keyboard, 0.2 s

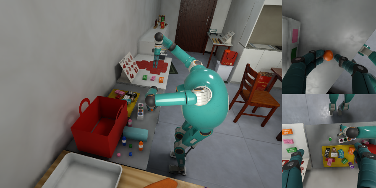R 157 537 1280, 0 100 0, -24 0 -97, 126, tips 0 -75 146, 12 74 147, -12 74 147. L 139 966 1139, 1 100 1, 98 -1 20, 27, tips 0 23 146, 12 -21 147, -12 -22 146. Base. Camera 986, 2 57 82, 100 -3 0

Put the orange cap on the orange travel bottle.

L> x9 thumb 0 -3 0 index 0 3 0 middle 0 2 0
